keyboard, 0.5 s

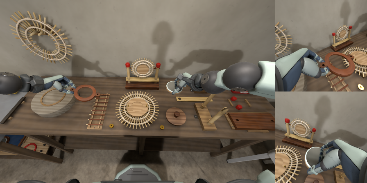R 178 388 353, -42 89 16, 34 -1 94, 50, tips 12 -3 105, 13 81 106, 5 38 53, -8 36 47. L -306 387 333, 56 83 -2, -3 -1 -100, 8, tips 13 -23 104, 13 -51 106, 6 -37 56, -9 -35 50. Base. Head 0 50. Camera 650, 0 77 64, 100 1 0

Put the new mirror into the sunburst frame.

R> a2 x15 L> a2 x8 B 0 2 0.0
